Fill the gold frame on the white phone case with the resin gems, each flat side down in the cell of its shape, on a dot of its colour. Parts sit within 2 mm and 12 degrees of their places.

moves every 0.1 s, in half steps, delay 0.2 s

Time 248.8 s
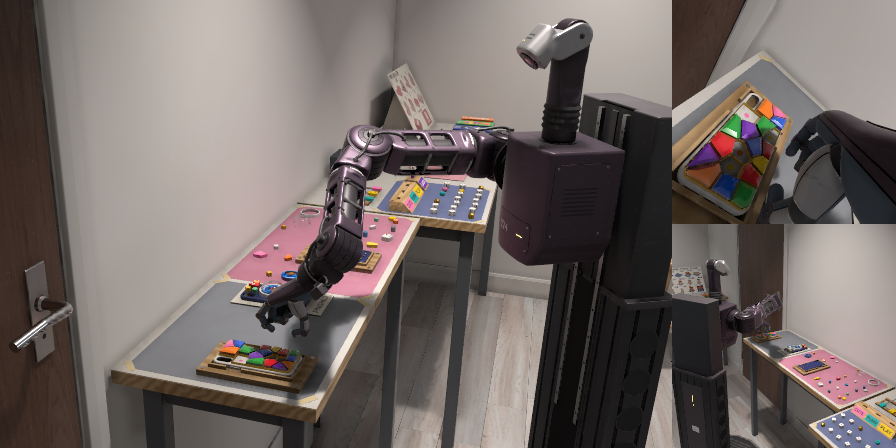C521 R485656537500600500404500529020t514517591i514562591m505536562r492534555l482533550e520582594

R499498628500448498500
R499498628500448498500e527504671
R499500628500448500500e546520670
R496500630500448500500e562528659
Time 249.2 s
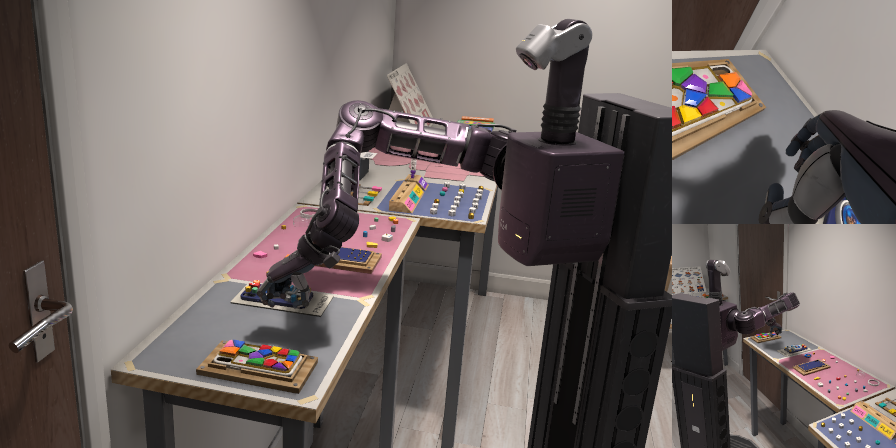C521 R483656563500600500400500493020t514517591i514562591m505536562r492534555l482533550e521580628

R496500632500448500500e575528644
R497500626500450500500e577522615
R496500620502450500500
R495498609502454500500
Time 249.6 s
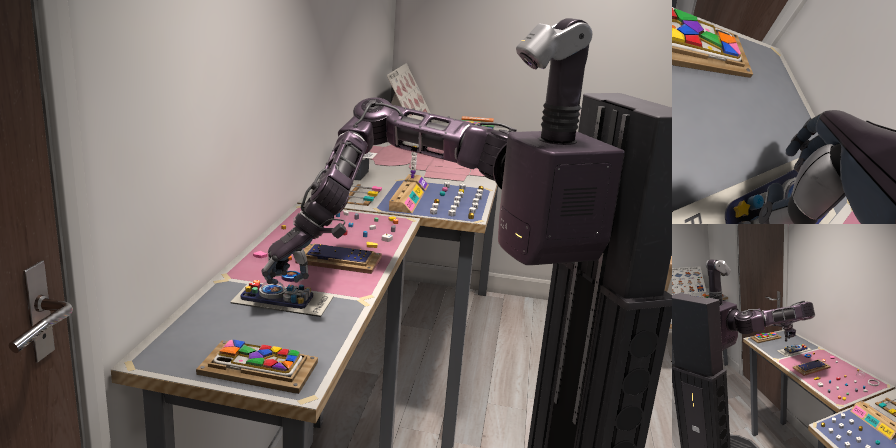C521 R482656590500600500410500457020t514517591i514562591m505536562r492534555l482533550e535586658

R495498599500458500500e553520551
R495500599500460500500e550542547
R496500609502456500500
R497498618502450500500
